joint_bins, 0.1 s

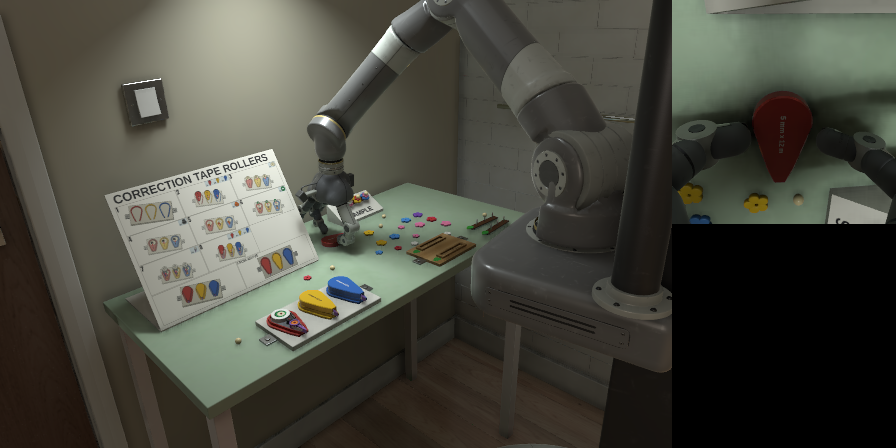R joints 29 47 29 96 -45 47 15, 657 -79 19, 8 -1 -100, 98 -19 8, 49, tips 0 -37 159, 30 123 159, 0 35 161, -30 123 158. Torso joints 674. Base. Camera -177 801 569, 63 -67 -39, -75 -66 -7

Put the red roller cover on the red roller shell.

128 129 128 128 128 127 128 84 128 128 128 128 128 128 128 128 128 128 128 128 128 128 128 128
